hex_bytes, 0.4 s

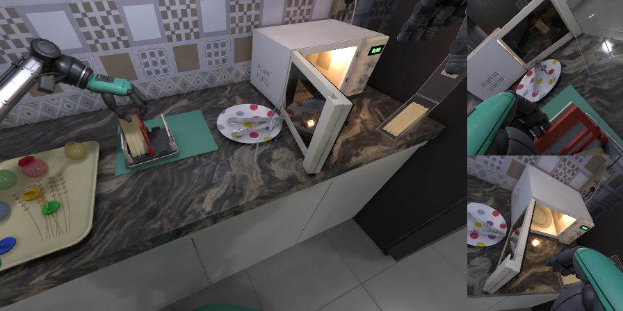R 261 88 286, 0 100 0, 15 0 99, 96, tips 15 -12 123, 21 106 124, 4 106 125, -13 107 122, -28 104 102. L -300 338 491, 16 99 4, -95 16 -26, 24, tips 15 -28 124, 21 -67 126, 4 -66 125, -13 -67 122, -28 -69 109. Base. Head 8 43. Camera 484, -1 72 69, 100 1 0

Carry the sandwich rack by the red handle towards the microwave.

800800800800800800000800800800800800800800800800800800800800800800806810834800800800C5E7FF7EF7FF80181C80480081C7FF8008198007FF823801800800800800800
